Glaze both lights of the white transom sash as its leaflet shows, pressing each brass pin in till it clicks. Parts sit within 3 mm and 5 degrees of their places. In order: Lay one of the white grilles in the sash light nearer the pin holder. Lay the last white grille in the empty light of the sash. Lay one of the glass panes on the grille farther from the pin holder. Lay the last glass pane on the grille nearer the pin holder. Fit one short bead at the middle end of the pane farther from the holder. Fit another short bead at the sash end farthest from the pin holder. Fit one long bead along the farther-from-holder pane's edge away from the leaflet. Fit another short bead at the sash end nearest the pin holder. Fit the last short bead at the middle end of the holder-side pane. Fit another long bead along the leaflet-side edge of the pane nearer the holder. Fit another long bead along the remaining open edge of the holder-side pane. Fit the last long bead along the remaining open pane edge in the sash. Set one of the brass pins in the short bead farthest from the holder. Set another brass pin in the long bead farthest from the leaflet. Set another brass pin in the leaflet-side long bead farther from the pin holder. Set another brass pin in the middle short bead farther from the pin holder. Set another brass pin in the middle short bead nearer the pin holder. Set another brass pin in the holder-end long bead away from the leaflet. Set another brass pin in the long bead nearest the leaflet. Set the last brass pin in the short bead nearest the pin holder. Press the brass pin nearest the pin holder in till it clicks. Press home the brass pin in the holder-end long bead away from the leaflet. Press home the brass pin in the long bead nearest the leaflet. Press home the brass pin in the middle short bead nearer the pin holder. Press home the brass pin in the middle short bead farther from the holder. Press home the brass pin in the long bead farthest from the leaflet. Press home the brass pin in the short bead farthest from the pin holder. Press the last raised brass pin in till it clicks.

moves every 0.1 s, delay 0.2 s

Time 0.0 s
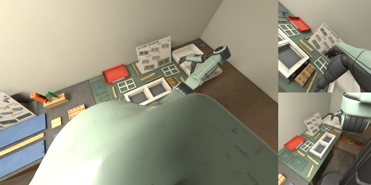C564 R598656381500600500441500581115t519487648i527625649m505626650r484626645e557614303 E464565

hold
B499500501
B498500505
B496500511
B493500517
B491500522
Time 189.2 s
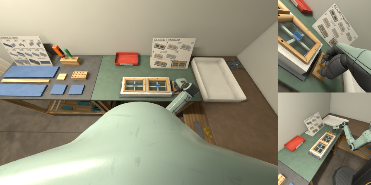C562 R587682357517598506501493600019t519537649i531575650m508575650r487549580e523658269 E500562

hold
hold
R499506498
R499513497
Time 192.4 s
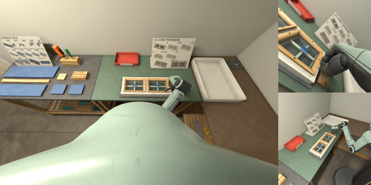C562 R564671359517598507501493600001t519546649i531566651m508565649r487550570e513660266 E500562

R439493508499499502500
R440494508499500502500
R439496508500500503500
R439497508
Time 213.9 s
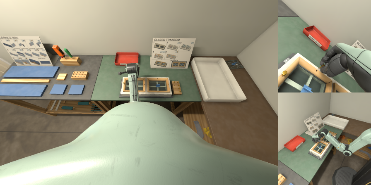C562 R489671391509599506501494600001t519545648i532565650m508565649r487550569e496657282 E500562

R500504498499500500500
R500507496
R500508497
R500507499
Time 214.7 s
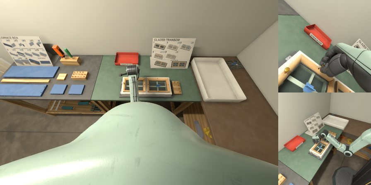C562 R489675389508600505501495600002t519545648i532565651m508565649r487551571e496658280 E500562

R500502500
R499500500500500499500
hold
R500500500
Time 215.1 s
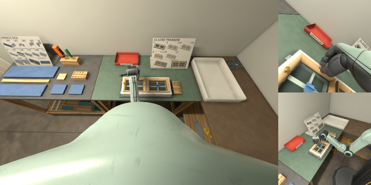C562 R489676389509600505501495600002t519545648i532565651m508565649r487551571e496658279 E500562

Rt502506498i498495498
R500503500t502508498i498494498m500498500r500500499
R500505501r500500498
R500505500r500501497
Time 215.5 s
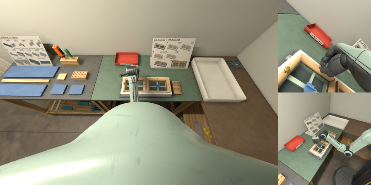C562 R489676389509599505501495600001t519545648i531565650m508565649r487551571e496658279 E500562

R500505500
R500506500t502508498i499493498m499498499
R500507499t502507498i499495498
R500505499t501502499i499498499m500499499
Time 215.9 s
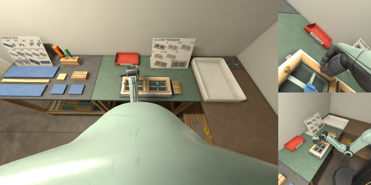C561 R489678390509599505501495600000t519546648i531565651m508565650r487551568e496658279 E500562

Rt500499500i499501500m501500500
Rm501501500
Rt501499500i500501500m500502500
Rt501498500i500501500m500502500
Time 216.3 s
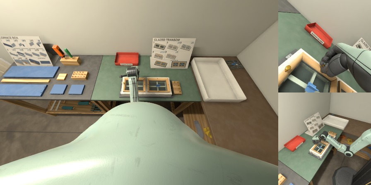C562 R489679390509599505501495600002t518545648i531566651m508565649r487551568e496658278 E500562

Rt501496500i500503500m500505501
Ri500504500m500505501
Rt500499500m500504500
Rt500501500i500503500r500498504
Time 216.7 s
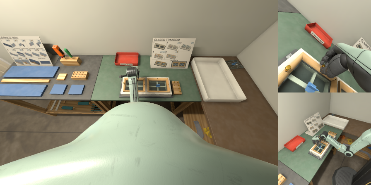C562 R489679389509599505501495600009t519541648i531569651m508569650r487551568e496658278 E500562

R500498500t500500501i500502499m500502500r500497507
R500490500t500496500i500504499m500505500r500497508
R502483500t500495500r500499507
R511482500i500503500
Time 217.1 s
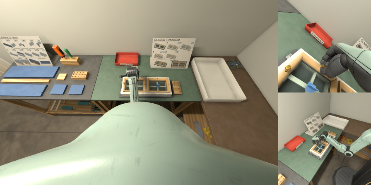C562 R489677390509599505501495600013t519540649i531573650m508573650r487548575e496658279 E500562

R523484499
R540487498500500499500r500500501
R553491497r500500501
R559496496500500499500
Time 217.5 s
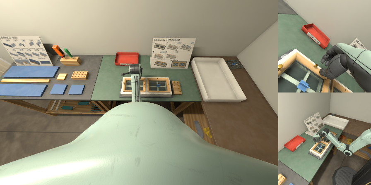C562 R499671389510599505501495600020t519537649i531576650m508576650r487548579e499657281 E500562

R560499496500500498500
R560500497500500498500
R560502497500500498500
R560504496500500498500
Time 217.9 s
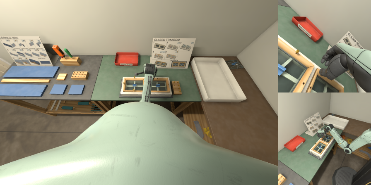C562 R525669387511599506501494600020t519537649i531576650m508576650r487548580e507657282 E500562

R560504496501500498500
R561505496501500498500
R560507496500501498500
R559509496500501498500
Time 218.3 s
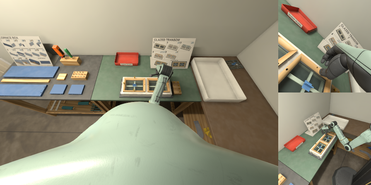C562 R552671385513599506500494600020t519537649i531576650m508576650r487548580e516655283 E500562

R558512496501500498500
R556514497501500497500
R550517497
R535518498
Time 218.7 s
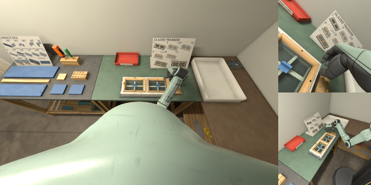C562 R578677384516599507500493600020t519537649i531576650m508576650r487548580e526652285 E500562

R520517499
R507510499
R501503499
R499500500
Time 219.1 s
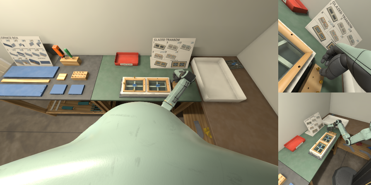C562 R589683383517598507500493600020t519537649i531576650m508576650r487548580e531650285 E500562

hold
hold
hold
R499506500500500499500
R499512499
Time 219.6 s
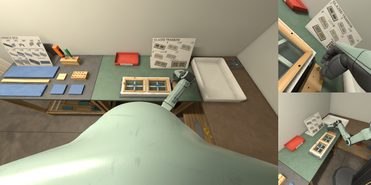C562 R589683383517598507500493600020t519537649i531576650m508576650r487548580e531651285 E500562

R500515499
R501514499t500502500i500499500m500499500
R500512500t500505500i500495500m500496500
R500509500
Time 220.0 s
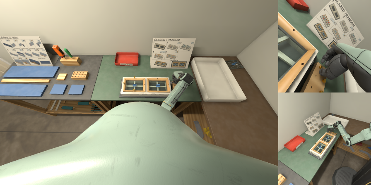C562 R589689382518598507500493600020t519537649i531575650m508576650r487548580e530651284 E500562

R499505500t500504500i500495500m500495500
Rt500504500i500495500m500495500
Rt500504500i500495500m500495500
Rt501505500i500495500m500495500
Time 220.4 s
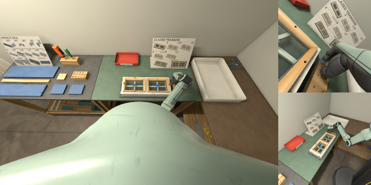C562 R589691382518598507500493600007t519543649i531568650m508569650r487548580e529652284 E500562

Rt501505500i500494500m500495500
Rt501501500i499499500m500499500
Rt501505498i499498499m500499499r500500499
Rt501507497i499498498m499498498r500500496
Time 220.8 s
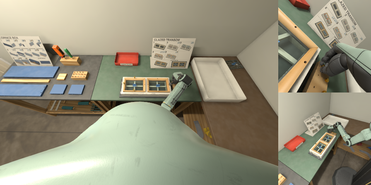C562 R589691383518598507500493600003t519544649i531565651m508566650r487548580e529652284 E500562

hold
Rt501507498i499495498m500496498r500500496
Ri499495499r500500497
Rm500497499r500500497
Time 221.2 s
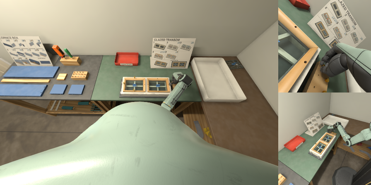C562 R589692383518598507500493600001t519546648i531566650m508566649r487548576e529652283 E500562

R500499500r500501497
R500493500r500501497
R500485500t501506499
R500479500t500505499i499497499m500498499r500501499
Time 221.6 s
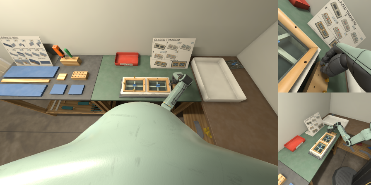C562 R589690382518598507500493600001t519546648i531565650m508566650r487549572e529652283 E500562

R497476499r500501500
R485471498500500501500
R471467496r500500501
R457470493499500501500
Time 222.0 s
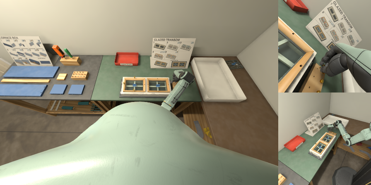C562 R586680382517598507500493600001t519545649i531565650m508566650r487550571e529651284 E500562

R447477492499500502500t501506498i499496498m500497499
R443484491499500503500t501507498r500500499
R442488491499500503500
R441492491499500503500i499496499r500501498
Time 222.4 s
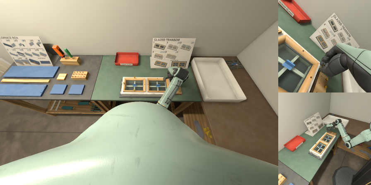C562 R565669379515599507501493600001t519546649i531565650m508566650r487550571e520655281 E500562

R440495491499499503500
R439498491499499503500
R440501491499500503500
R443504491499500503500
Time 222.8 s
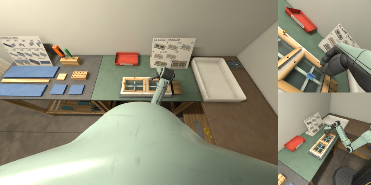C562 R538666375512599506500494600001t519546649i531566650m508566650r487551569e510659275 E500562

R448507492
R462510494500500502500
R476511496500500502500
R490508498
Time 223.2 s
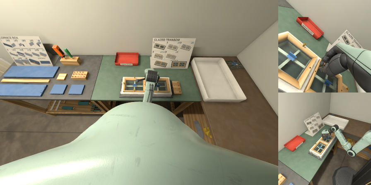C562 R517669372510599506501494600001t519546649i531566650m508566650r487551569e503661268 E500562

R497503500
hold
hold
R499504499499499500500
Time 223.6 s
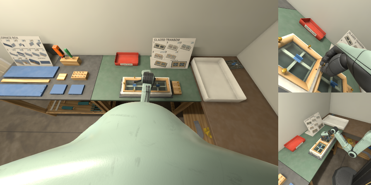C562 R514671371509599506501494600001t519546649i531566650m508566650r487551569e502661266 E500562

R498508498498499499500
R498508498
R499506500
R500505500
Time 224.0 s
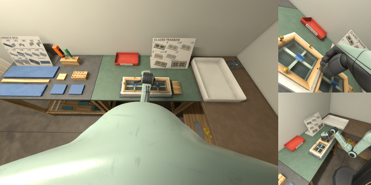C562 R513674371509599504500496600001t519546649i531566650m508566650r487551569e502662265 E500562

R500504500
R500504500
R500504500
hold
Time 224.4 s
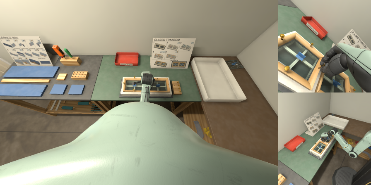C562 R513676371509599504500496600001t519546649i531566650m508566650r487551569e501662264 E500562

hold
hold
R500502501t501510497i499494498m500495498r500500499
R499505501t501511497
R499506501i498494498
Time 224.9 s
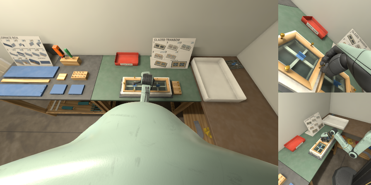C562 R513676371509599504500496600000t519546649i531565650m508566650r487551569e501662264 E500562

R500505500r500501499
R500506500
R500506500
R500504500t501507497i499496498m499497498r500499502
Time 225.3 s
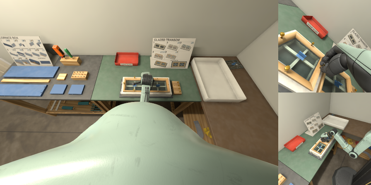C561 R513678371510599504500496600000t519546649i531565650m508566650r487552568e501662264 E500562

Rt501500499i500501499m500502499r500499506
Rt500496500i500505500m500505500r500496509
Rt500495501i500505500r500497508
R500500500t500495501i500504500m500504501r500499506
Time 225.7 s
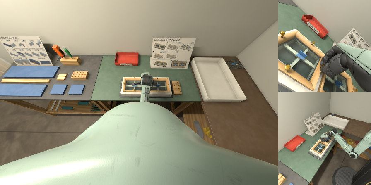C562 R513679371510599504500496600003t519545648i531567650m508568649r487550574e501662263 E500562

R500498500r500500503
R500490500t500496500i500504500m500504500
R502482500t500496500i500505500m500505500
R511481498m500504500
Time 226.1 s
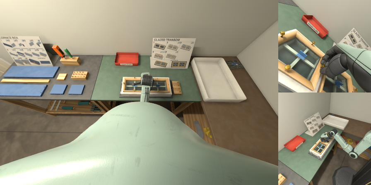C562 R513678371509599504500496600013t519540649i531572650m508572650r487548579e501662264 E500562

R523484496500500499500
R539488493
R551492491500500499500
R558496490501500498500
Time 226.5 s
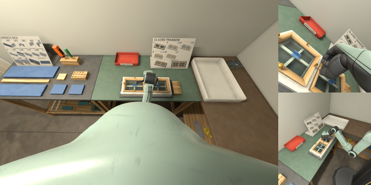C562 R523670369510599504500496600020t519537649i531576650m508576650r487548580e504661267 E500562

R560499490
R559502489500501498500
R559503489500501498500
R559505490500500497500
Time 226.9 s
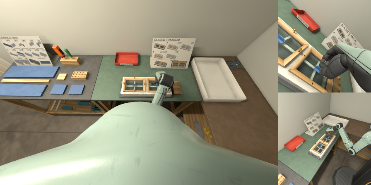C562 R549670364512599505500495600020t519537649i531576650m508576650r487548580e511660268 E500562

R559507490501500497500
R559510490
R557512489500500498500
R554515490
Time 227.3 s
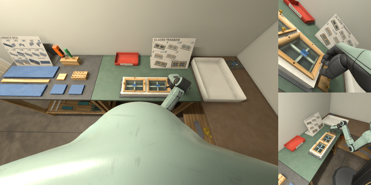C562 R575673360514599506500494600020t519537649i531576650m508576650r487548580e520658270 E500562

R549518491501501498500
R534519494501501498500
R518517497500500498500
R506511499
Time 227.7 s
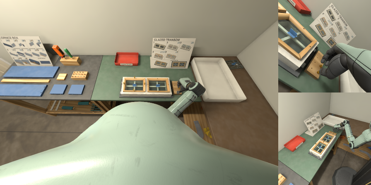C562 R595680356516598507500493600020t519537649i531576650m508576650r487548580e528656271 E500562

hold
hold
hold
R500506499
